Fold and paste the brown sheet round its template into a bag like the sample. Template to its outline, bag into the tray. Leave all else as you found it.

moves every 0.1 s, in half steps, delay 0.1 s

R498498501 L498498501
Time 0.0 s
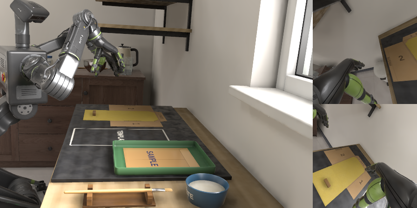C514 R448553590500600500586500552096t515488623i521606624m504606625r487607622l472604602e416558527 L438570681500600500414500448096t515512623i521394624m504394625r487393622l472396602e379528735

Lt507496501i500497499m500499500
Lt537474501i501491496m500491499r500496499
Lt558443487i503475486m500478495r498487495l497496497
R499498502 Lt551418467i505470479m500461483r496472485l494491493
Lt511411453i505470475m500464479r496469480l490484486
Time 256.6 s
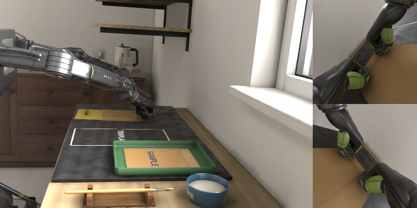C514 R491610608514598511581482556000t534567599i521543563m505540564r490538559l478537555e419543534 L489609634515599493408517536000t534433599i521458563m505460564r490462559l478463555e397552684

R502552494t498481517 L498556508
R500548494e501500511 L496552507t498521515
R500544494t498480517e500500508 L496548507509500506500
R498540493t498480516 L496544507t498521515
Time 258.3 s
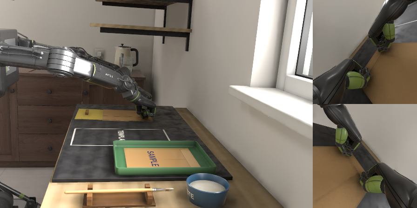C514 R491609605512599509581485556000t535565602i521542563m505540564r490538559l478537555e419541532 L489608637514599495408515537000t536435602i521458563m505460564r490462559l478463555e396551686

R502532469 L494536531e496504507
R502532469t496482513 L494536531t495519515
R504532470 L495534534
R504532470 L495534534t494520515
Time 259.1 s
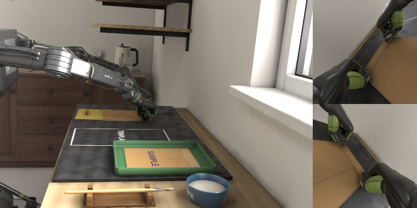C514 R493609599512599509581485556000t535564602i521542563m505540564r490538559l478537555e419541528 L489608643514599495408515537000t535435603i521458563m505460564r490462559l478463555e395550689

Rt495484512 L495534517
hold
Rt495485512
Lt494519513
R499530487
R499530498 L496536514
R500530508t495485512 L497536512t495518512
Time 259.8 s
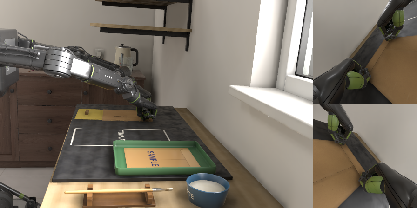C514 R492609599512599508581485556000t534565601i521542563m505540564r490538559l478537555e418541528 L489608643514599495408515537000t534436602i521458563m505460564r490462559l478463555e395550690

R499532518t496486512 Lt495517512
R497534526 Lt496516512
R496536532t499488510e505508534 Lt497516512
R495538536 Lt498515511
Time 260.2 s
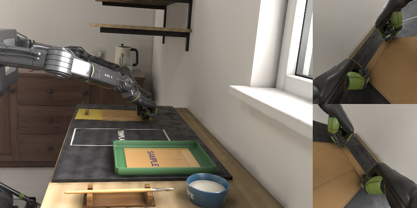C514 R492608601513599508582485556000t529561604i521542563m505540564r490538559l478537555e419541530 L489608643514599495408515537000t532437602i521458563m505460564r490462559l478463555e395551689

R494538540t502489509 L497538512
R492538539t504489509 Lt499514511
R492538539t505490509
R490538539t506490509 Lt499513511
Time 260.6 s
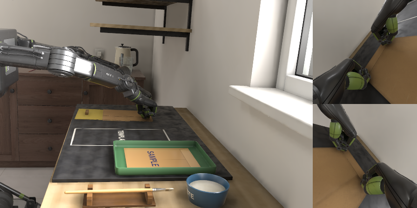C514 R492608608513599508582485556000t527561604i521542563m505540564r490538559l478537555e420541535 L489608643514599495408515537000t533437602i521458563m505460564r490462559l478463555e395551689

R489540541t507491508 Lt499513511
R490538539t508492508 Lt499512511
R492538529t509492507
R494538517t508493507 L497536512t500512511
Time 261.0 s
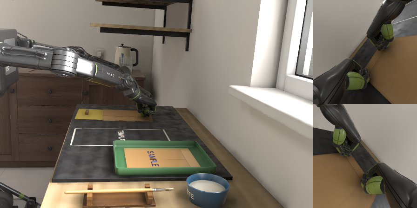C514 R492609614512599508582485556000t529563604i521542563m505540564r490538559l478537555e420542541 L489608643514599495408515537000t534436602i521458563m505460564r490462559l478463555e395551689

R495538497t509493506
R495538480t509494506 Lt500512511
R498536467t509492507
R500532459t506490508e498500477 L496536507
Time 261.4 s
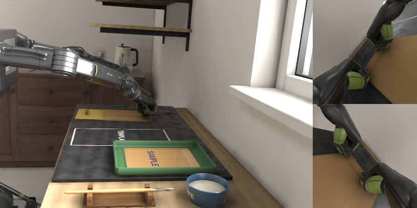C514 R492609613512599508582485556000t535567601i521543563m505540564r490538559l478537555e420542540 L489608644514599495408515537000t535435601i521458563m505460564r490462559l478463555e395551689

R502528453t504489509 L497536497
R503526447t501487511 L499534487t498512512
R504526445 L500536475t498512512
R505526448t499486512 L502538468
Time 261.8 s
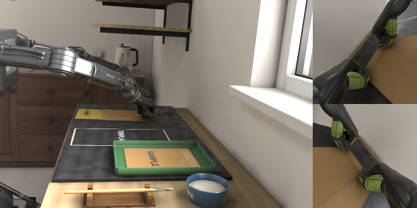C514 R492610607512599508581486556000t542571597i521542563m505540564r490538559l478537555e420541534 L489608643514599495408515536000t534435602i521458563m505460564r490462559l478463555e395551689

R506526462t497485513 L502538461t501511510
R504526476t496484513 L500540459
Rt495483514 L499540458t502510509
Rt494484513 L499542465t503510509
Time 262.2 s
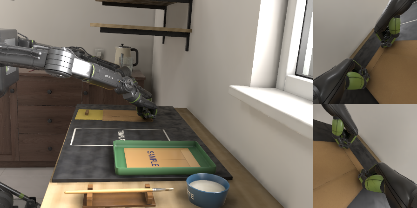C514 R493609601512599508581485556000t540569598i521542563m505540564r490538559l478537555e419541529 L490608637514599495408515536000t531436603i521458563m505460564r490462559l478463555e397551685

Rt495483513 L499542465t504510509
Rt494483513 L497542462
Rt493483513 L499540458t505510509
Rt493484513 L499540458t506509508
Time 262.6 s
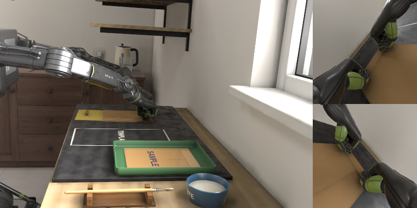C514 R493609601512599508581485556000t536566600i521542563m505540564r490538559l478537555e419541529 L491608632514599495408515536000t531435603i521458563m505460564r490462559l478463555e398551681

Rt493484513 Lt506509508e506504477
L494540482t507509508
L495538488t507510508
hold
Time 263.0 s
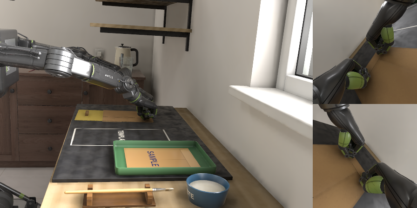C514 R493609601512599508581485556000t533564602i521542563m505540564r490538559l478537555e419541529 L491608628514599495408515536000t533434602i521458563m505460564r490462559l478463555e400550678

hold
Rt497486511 Lt506510509
hold
R501536488 L494532490
R501538490t498487511 L494528490t506511509
R501540490 L494524490
R501542490t499488511 L495522488t506512509
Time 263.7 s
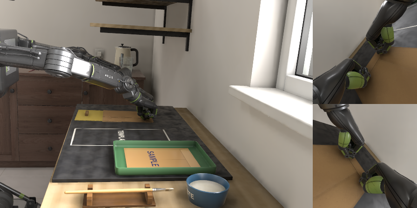C514 R493609601513599508581485556000t533564602i521542563m505540564r490538559l478537555e419541529 L491608628513599495408514536000t534434602i521458563m505460564r490462559l478463555e400550678

L498522483
L500522475
R500542492t499488511 L501522471
L504524470t504511508
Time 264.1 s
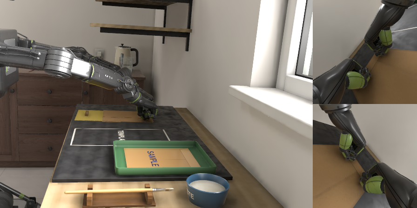C514 R493609600513599509581485556000t533564602i521542563m505540564r490538559l478537555e419541529 L491608625513599496408514536000t536435602i521458563m505460564r490462559l478463555e400550676

Rt499489511 L504524470
L503524472
L501524480t503509508
Rt500489511
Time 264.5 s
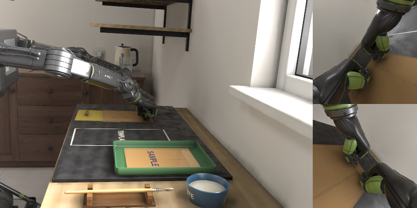C514 R493609600513599509581485556000t534565602i521542563m505540564r490538559l478537555e419541529 L492608621513599496408514536000t536436602i521458563m505460564r490462559l478463555e401550672

L500526494t502509507
hold
Lt502508507
hold
L501524498
L497524512t502507507
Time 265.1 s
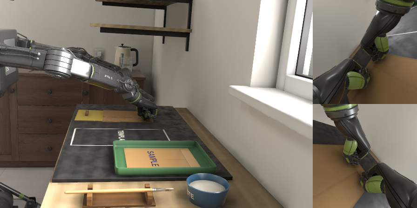C514 R493609600513599509581484556000t534565602i521542563m505540564r490538559l478537555e419542529 L492608620513599496408514536000t535436602i521458563m505460564r490462559l478463555e401550671

Rt500489510 L495524528
L495522542t501508508
L495520550
L495520552t499510509
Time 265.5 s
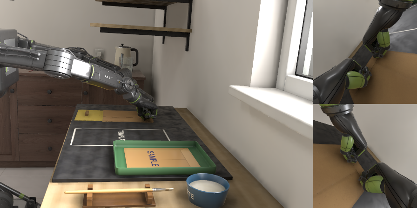C514 R493609600513599509581484556000t535566601i521542563m505540564r490538559l478537555e419541529 L491608624513599496408514537000t538433600i521458563m505460564r490462559l478463555e401551675

Rt499488511 L495520550t498510509
L495520550t497511510
L496520547
L497520534t496511510
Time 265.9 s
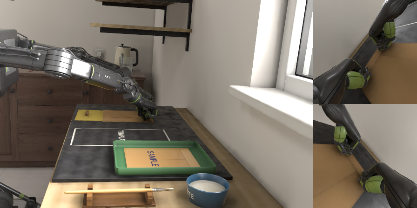C514 R493609600513599509581484556000t535566601i521542563m505540564r490538559l478537555e419541529 L490608633513599496408514537000t537433601i521458563m505460564r490462559l478463555e398551682

Rt499488511 Lt496511510
Lt496511510
Rt498488511 Lt496511510
R499538498
R499526498 Lt496511509
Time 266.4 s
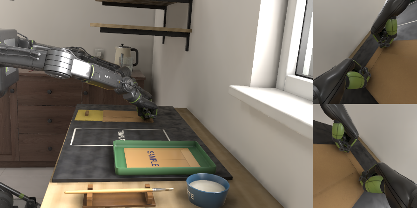C514 R493609600513599509581484556000t535566601i521542563m505540564r490538559l478537555e419541529 L490608635513599496408514537000t535434601i521458563m505460564r490462559l478463555e397551684

R499510498
R499488504 Lt496511509
R497470510
R495454517t500491507e501468511 Le499508498
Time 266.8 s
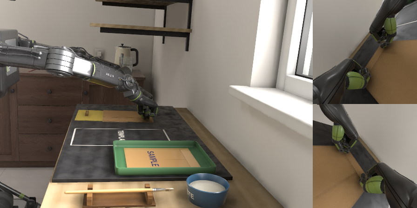C514 R493607601511599507582487556000t533559609i521542563m505540564r490538559l478537555e419540529 L490608635513599496408514537000t535436602i521458563m505460564r490462559l478463555e397551684

R496448522t501503497 Lt495510509e501500496
R498466516t501510491 Lt496509509
Rt501511490
hold
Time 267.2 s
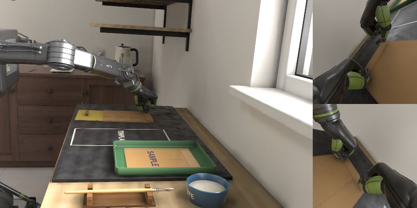C514 R492599603511599506582488556000t534561606i521542563m505540564r490538559l478537555e419534531 L490608635513599495408514537000t534436602i521458563m505460564r490462559l478463555e397550684

R500498500
Ri500499501 Lt496508508
Rt505504498i500498514m500499505r500500501
Rt517515493i502519546m500504534r500497515l501499504
Rt523525485i506569552m499546561r498519552l497506532
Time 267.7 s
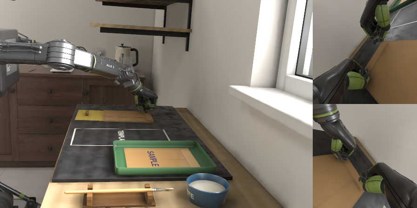C514 R492599603511599506582488556000t535565602i521541566m505540565r490538559l478537555e419534531 L490608635513599495408514537000t534436602i521458563m505460564r490462559l478463555e397550684

Rt517532476i507599521m499605539r493573558l488541550 Lt496507508
Rt505528475i504580492m499603508r493607523l485580531
Rt496517484i500536482r494589489l486580500
Rt500506492i499510492m500519486r499533486l490540488 L497522512
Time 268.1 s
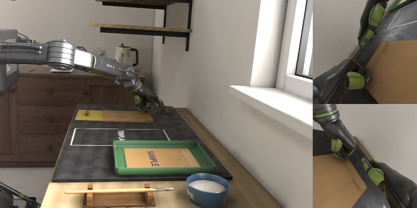C514 R492599603511599506582488556021t559600577i527635605m504638616r483620616l467593605e419534531 L490608635513599495408514537000t534435601i521458563m505460564r490462559l478463555e397550684

Rt503496503i496495506m500501499r500504496l498509493
Rt502484510i491464522m499464516r501479512l500493505 Lt497507508
Rt491471515i491431526m500415504r504432509l504463512
Rt478461509i495421514m502406470r507408476l513430492
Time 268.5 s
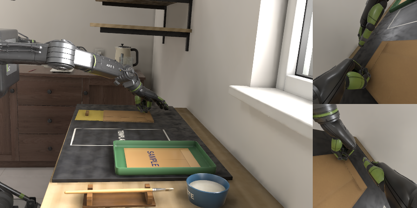C514 R492599603511599506582488556020t559599579i522629611m504638614r483632608l462614593e419534531 L490608635513599495408514537000t534435601i521458563m505460564r490462559l478463555e397550684

Rt467456497i500444501m503437451r506428451l514434468
Rt473468493i501475497r504470453l506460460
Rt485484493i500495499l504490474
Rt493494497i499499500m500499495r500500493l504499492
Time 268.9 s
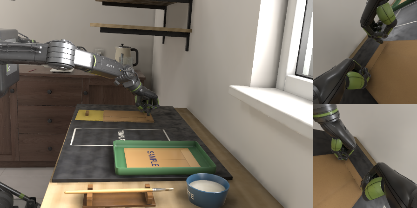C514 R492599603511599506582488556000t525548583i517552626m506544577r490540570l476538568e419534530 L490608635513599495408514537000t534435601i521458563m505460564r490462559l478463555e397550684

R499500504t497497499i500495499l502500495
R489504520502498499500i500497499l501501496
R478506536505496497500i501497499
R475510541505494495500i500499500 Lt498507508
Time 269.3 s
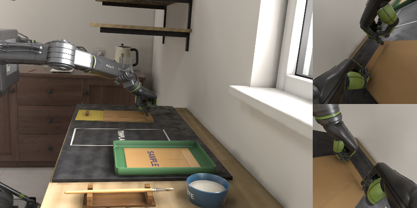C514 R491600606512599507581486557000t521545581i517549625m506543574r490540566l478539560e419535531 L491608635513599495408514537000t534435601i521458563m505460564r490462559l478463555e397550684

R478510538505494495500
R483516525 L497524510
R493518511 L497526510
R498520501 L496528509
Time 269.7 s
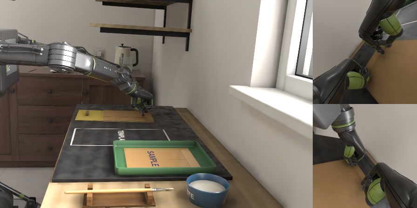C514 R487602612514598510579483559000t521544581i517548625m506543574r490540566l477539560e419536532 L491608635513599495408514537000t534434601i521458563m505460564r490462559l478463555e397550684

R498516499 L496530509
R498518499
hold
Lt497509509
hold
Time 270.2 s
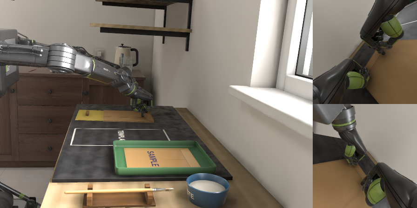C514 R487603612515598511579481559000t521544581i517547624m506543574r490540566l477539560e419538532 L490608635513599495408514537000t534434601i521458563m505460564r490462559l478463555e397550684

R494518498
R478520496 Lt498510509
R460522496
R447524497 Lt498510510
R444524494i501495499
